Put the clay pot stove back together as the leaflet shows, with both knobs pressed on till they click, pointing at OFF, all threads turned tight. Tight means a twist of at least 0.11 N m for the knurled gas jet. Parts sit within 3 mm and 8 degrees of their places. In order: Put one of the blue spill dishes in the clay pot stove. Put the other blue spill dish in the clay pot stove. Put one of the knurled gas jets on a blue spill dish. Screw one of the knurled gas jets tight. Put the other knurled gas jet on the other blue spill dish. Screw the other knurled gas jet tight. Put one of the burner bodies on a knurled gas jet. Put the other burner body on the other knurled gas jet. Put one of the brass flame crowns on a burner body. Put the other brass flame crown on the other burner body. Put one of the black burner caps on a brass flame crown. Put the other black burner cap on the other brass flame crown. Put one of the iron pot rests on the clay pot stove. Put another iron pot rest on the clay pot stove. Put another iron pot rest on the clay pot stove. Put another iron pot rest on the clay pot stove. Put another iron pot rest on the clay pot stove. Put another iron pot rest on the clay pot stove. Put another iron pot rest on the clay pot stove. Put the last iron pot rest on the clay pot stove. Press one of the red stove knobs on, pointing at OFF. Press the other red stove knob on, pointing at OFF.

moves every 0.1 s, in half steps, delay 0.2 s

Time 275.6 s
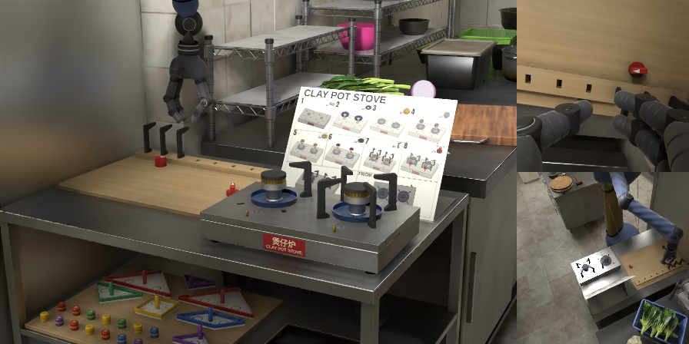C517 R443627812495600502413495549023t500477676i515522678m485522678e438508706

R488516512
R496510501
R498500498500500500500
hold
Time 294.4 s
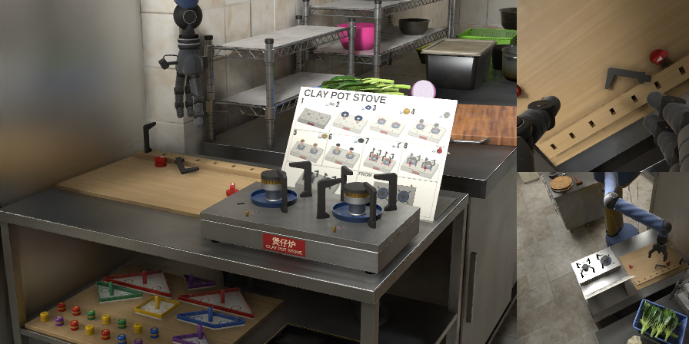C517 R451619785500600500464500593137t500419681i515579681m485579681e460501681

hold
R496498497500498500500t500504500i500495500m500495500
R494508501500488500500t500513500i500488500m500488500
R489520504500478500500
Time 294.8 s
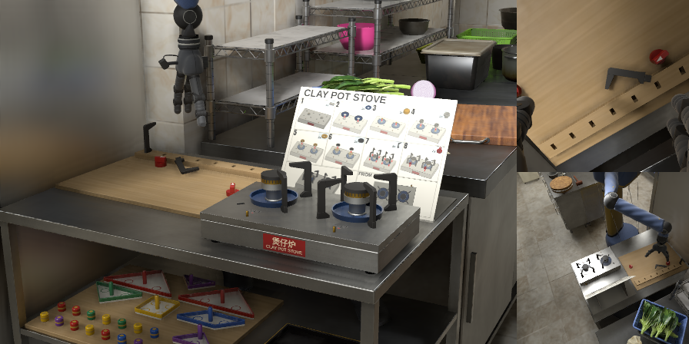C517 R451619785500600500464500593152t500407676i515590678m485590678e460501681

R487524506500470500500t500510499i500490499m500490499
R485524508500464498500t500507500i500489500m500490500
R485522508503460496500t500507500i500489500m500489500
R487522506505456497500t500506500i500488500m500489500
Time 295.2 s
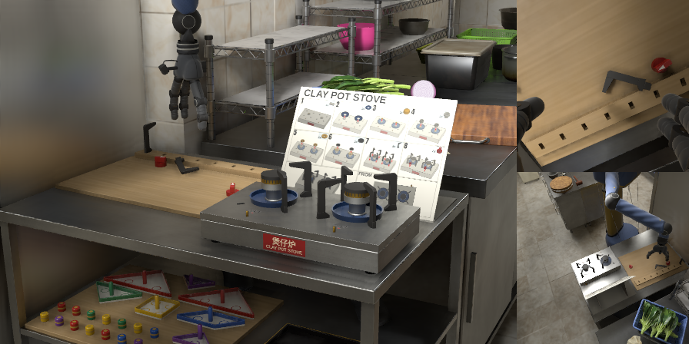C517 R449624786500600500448500585131t500422677i515576678m485576678e458503684

R489522504507454497500t500507500i500489500m500489500
R487524504507452495500t500507500i500489500m500489500e494504509
R485524506505450493500t500508500i500488500m500489500
R485524506505450493500t500508500i500488500m500489500
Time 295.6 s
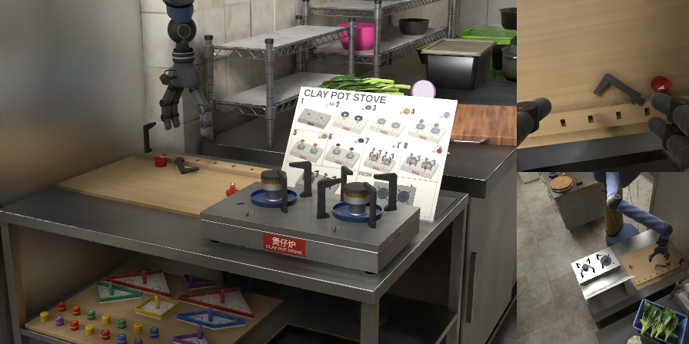C517 R447630788502600503422500563109t500430677i515562678m485563678e457504685

R487524506505450493500t500509500i500488498m500488499
R487524504505452493500t500509500i500488492m500488494
R485524506505454493500t500509500i500488487m500488489
R487524506504456490500t500509500i500488485m500487484
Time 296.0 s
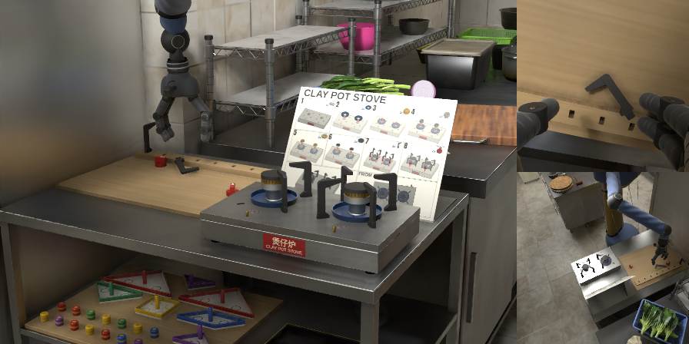C517 R444636790505600507405503530086t500440677i515547677m485549678e456504686

R487524506504458490500t500510497i500489489m500489487e490506513
R487524504506462491500t500512490i500490494m500490492e492504511
R487524504505466493500t500512486i500491498m500491498
R489524504503470492500t500512485i500494499m500494499
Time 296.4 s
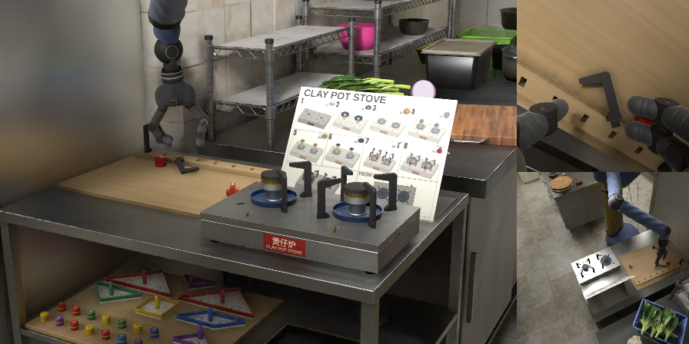C517 R442643792509599512400509497058t500452675i515532661m485533661e455505688

R491526503501476492500t500510490i500497500m500496500
R491524503501482494500t500508495m500498500
R491522503502488498500t500506499
R494518501502494500500t500505500
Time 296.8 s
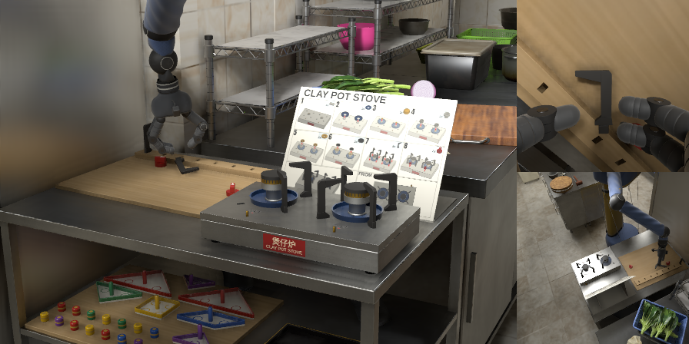C517 R440649793511598515404515477036t500467659i515525660m485526660e453507690

R496508497500498500500t500498501i500499500m500499500
Rt500503500
hold
hold
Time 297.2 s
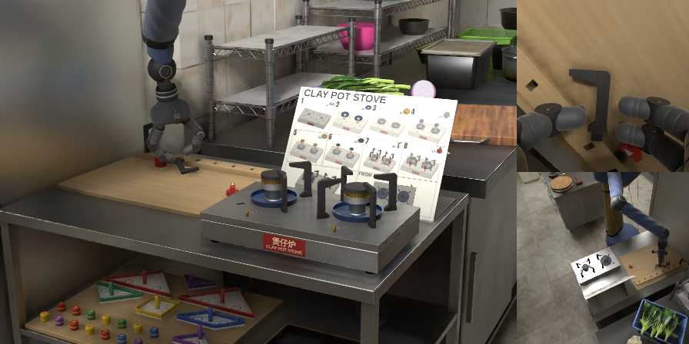C517 R440652794511598516405515473031t500470659i515524660m485524660e452508690

hold
R500500500502500502500
R502504500
R502506498502500502500
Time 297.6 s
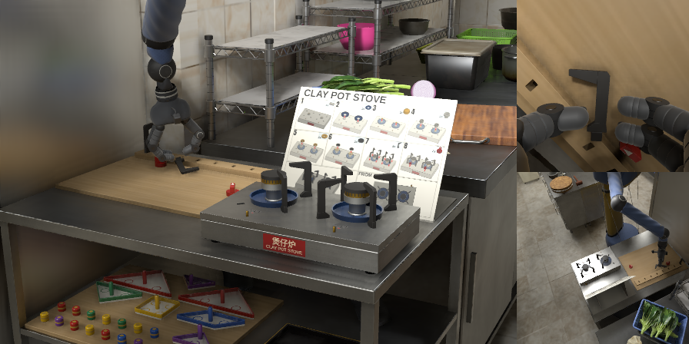C517 R440653794510598517405515473028t500474658i515524660m485524660e453508690

R500506498503498505500
R502506498503498505500
R502506500503500505500
R500506502502500502500
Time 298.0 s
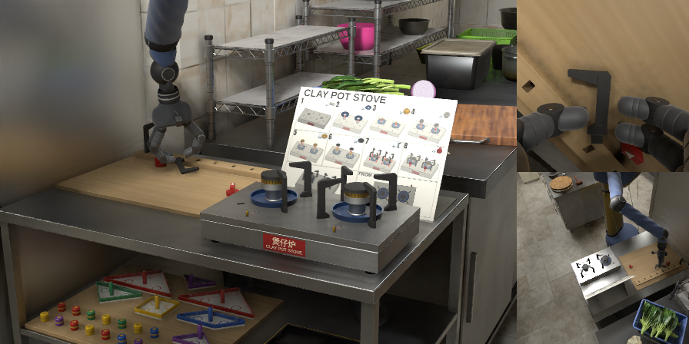C517 R440655794508598518405513472028t500474658i515524660m485524660e453510689

R498506500
R496506499
R498506500
R498506500
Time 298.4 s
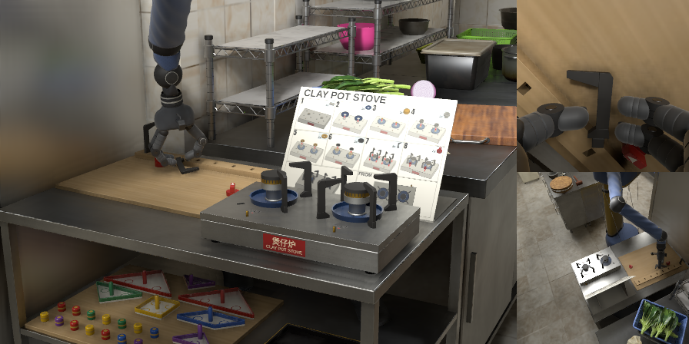C517 R441657795506598519405512472028t500474658i515524660m485524660e453511689

R498506500
R500506498
R500506498
R500506500
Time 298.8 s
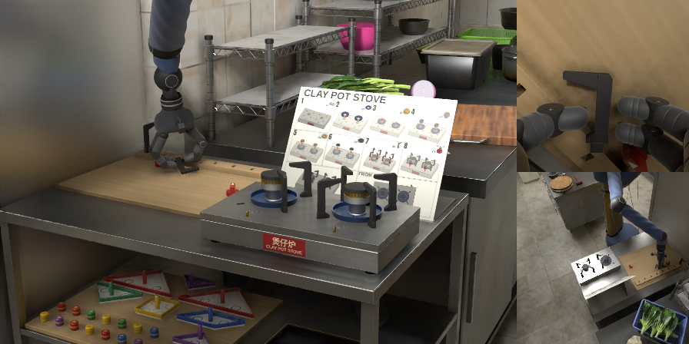C517 R440659795506598519405512472028t500474658i515524660m485524660e452513690

R498506500
R498502500
hold
hold
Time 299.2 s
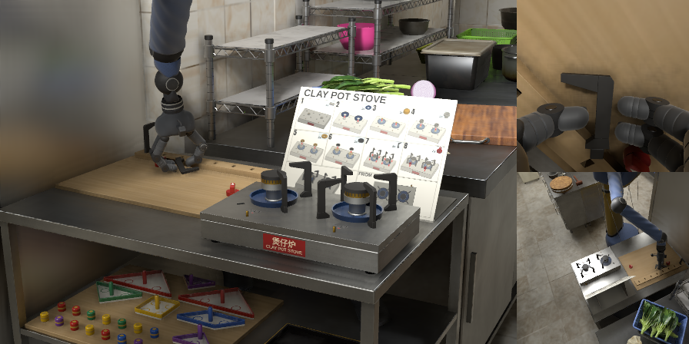C517 R441661795506598519405512472028t500474658i515524660m485524660e452514690

Ri500499500m500499500
Rt500504500i500495500m500495500
hold
Rt500504500i500495500m500495500
Rt500504500i500495500m500495500
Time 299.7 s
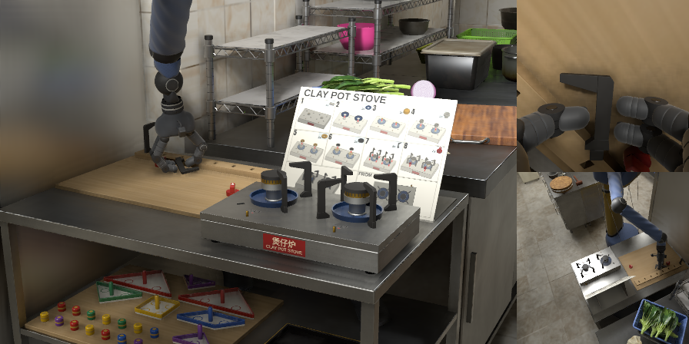C517 R441661795506598519405512472020t500477659i515520660m485520660e452514690

Ri500495500m500495500
Rt500503500i500495500m500495500
Rt500504500i500501500m500495500
Rt500502498i500498498m500498498
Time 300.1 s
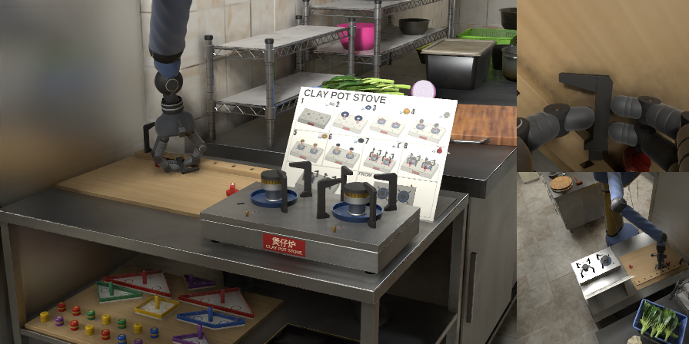C517 R441661795506598519405512472013t500480659i515516661m485516660e452514690

Rt500508495i500493496m500494496
Rt500512491i500488493m500489493
Rt500513492i500488494m500489494
Rt500514493i500488495m500488495
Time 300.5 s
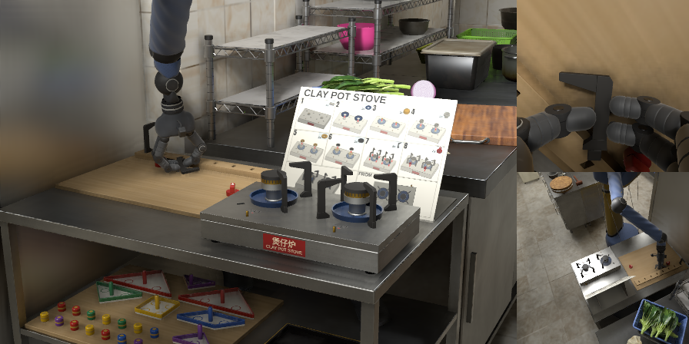C517 R441661795506598519405512472010t500482658i515515659m485514659e452514690

Rm500488495
R498494498i500488495
Rt500514492m500488494
hold
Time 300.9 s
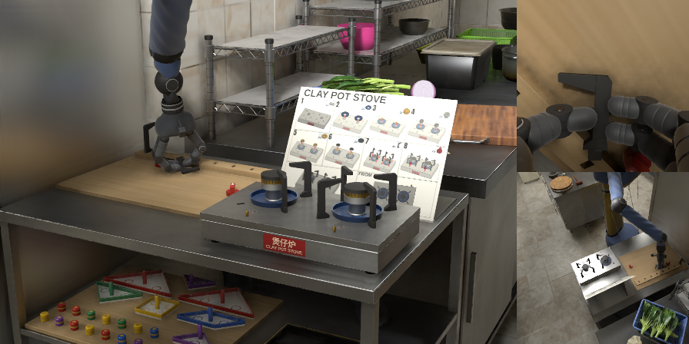C517 R441661795506598519405512472009t500482658i515514659m485514660e452514690

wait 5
R498496498498500500500t500513493i500489495m500489494
R497496493494500501500t500511494i500491496m500490495
R496498489491500503500t500510495m500492496
R494498489489500504500t500509495i500492496
R494498487487500504500t500508496i500493497m500493496
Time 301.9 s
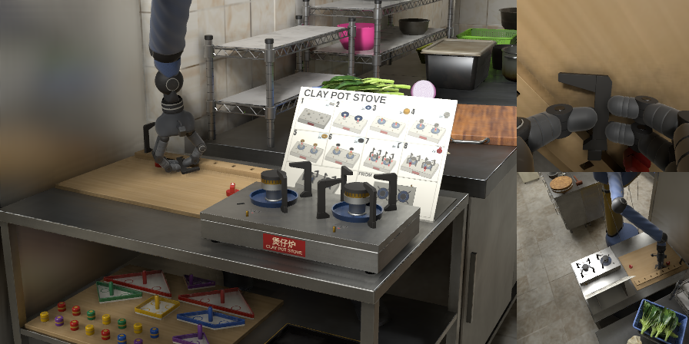C517 R441661794505599515404509472009t500482658i515514660m485514660e450514692

R494498487487500504500
R496500485485500504500t500506497i500495498m500495497
R494498489487500504500m500494497
R493498491489500504500t500505498
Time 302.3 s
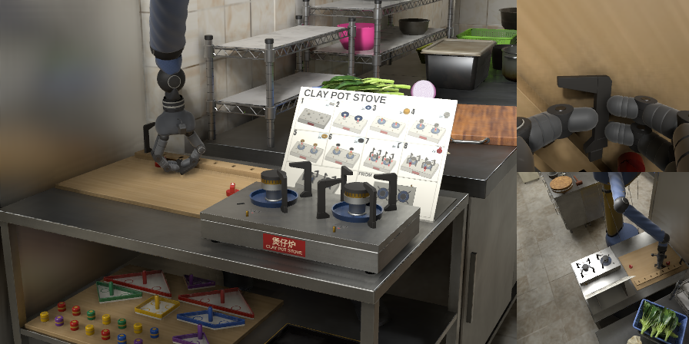C517 R440661792502600507404504471007t500483657i515513660m485513660e447514696

R497496491
hold
R499496496498500500500
Rm500495497
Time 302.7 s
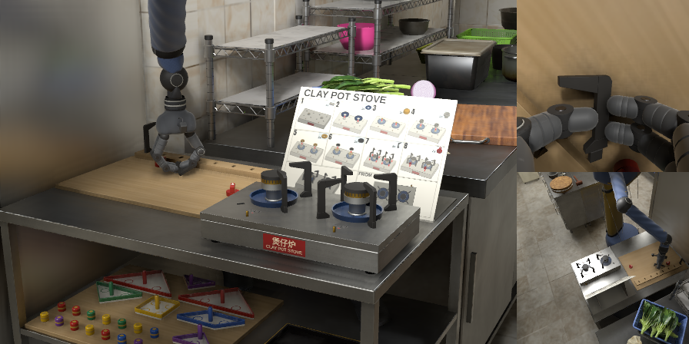C517 R439662790500600501404500471007t500484657i515513660m485513660e445515698

Rt500504498
Rt500503499i500496498m500496498
Rt500501500i500499500m500499500
Rt500499500i500501500m500501500
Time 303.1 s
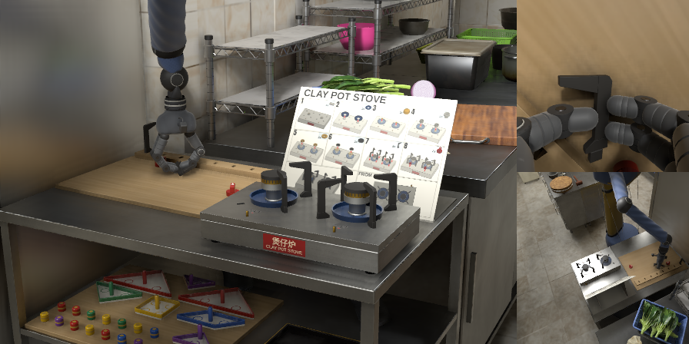C517 R439662790500600500404500471007t500483657i515513660m485513660e445515698

Rt500497500i500503500m500503500
Rt500496500i500504500m500504500
Rt500495500i500506500m500506500
Rt500492500i500509500m500509500
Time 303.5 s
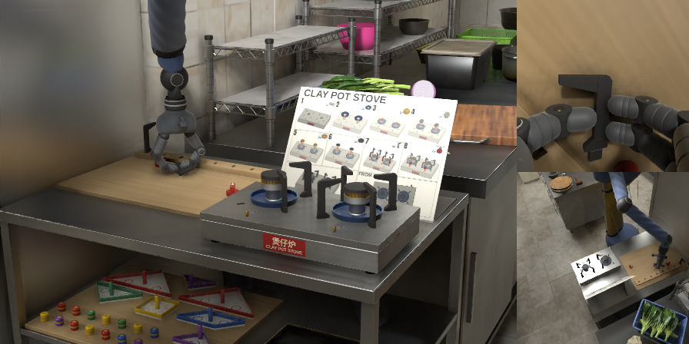C517 R439662790500600500404500471014t500480658i515516660m485516660e445515698

Rt500495501
hold
hold
hold
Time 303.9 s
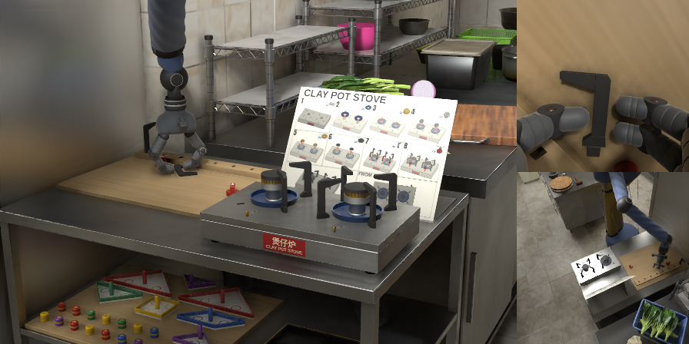C517 R439662790500600500404500471028t500474659i515524660m485524660e445515698

hold
R498492500
R498480498
R496468497
R498468498
R498476498
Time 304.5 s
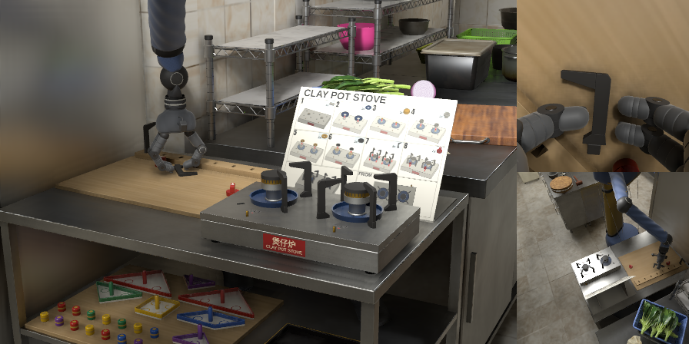C517 R439659790500600500404500471028t500474659i515524660m485524660e446513697

R498486498
hold
hold
hold
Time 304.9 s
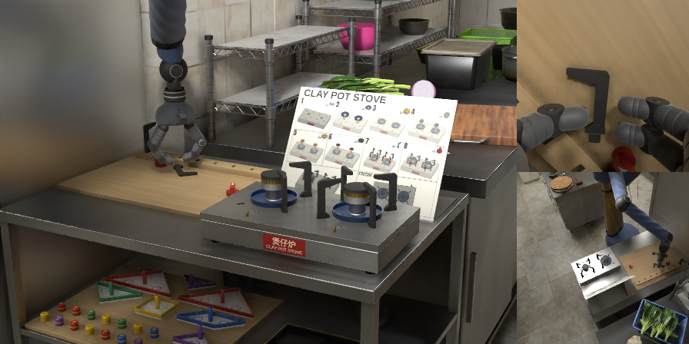C517 R439656791500600500404500471028t500474659i515524660m485524660e446512697

R499498496
R501504496
R502508498
R502508498
R501508496500502500500
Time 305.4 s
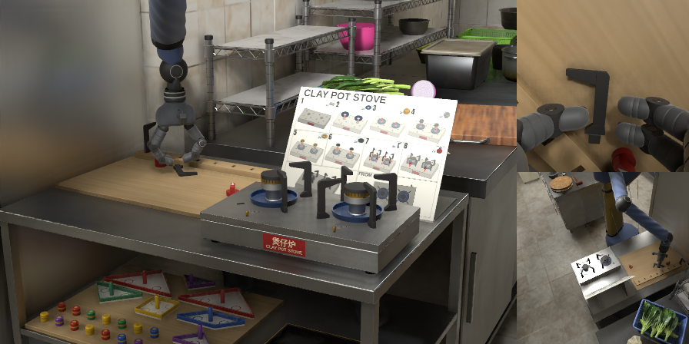C517 R440657791500600500404500471028t500474659i515524660m485524660e446513697

R501508496
R498506498
R498506498
R498506498
